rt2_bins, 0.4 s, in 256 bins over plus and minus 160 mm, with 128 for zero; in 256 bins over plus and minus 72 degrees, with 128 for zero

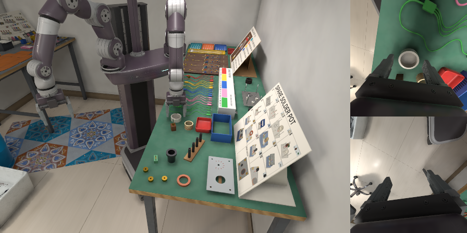R 238 -500 939, 0 0 -100, 0 100 0, 94. L 346 24 838, 0 0 -100, 50 87 0, 77. Base. Camera 1131 -452 1482, -70 42 -58, 51 86 0

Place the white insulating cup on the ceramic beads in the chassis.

0 128 128 128 128 128 128 0 129 128 119 128 128 128 46 128 128 128
